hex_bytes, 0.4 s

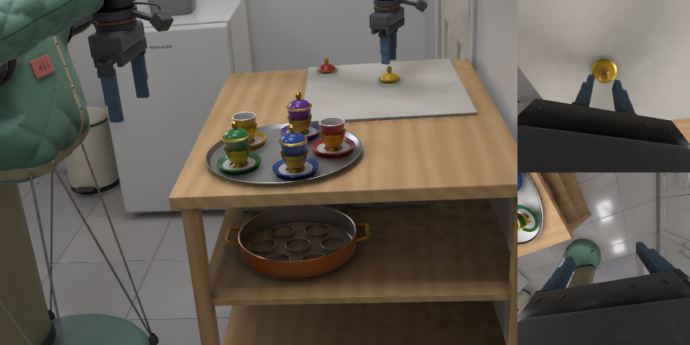R -242 352 1138, 0 100 0, -20 0 -98, 110. L 291 522 1876, 0 100 0, -51 0 -86, 34. Base. Camera 594, -4 40 92, 100 9 0

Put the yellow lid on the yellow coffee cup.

801802801800800800000803801927800800800B1D800800800
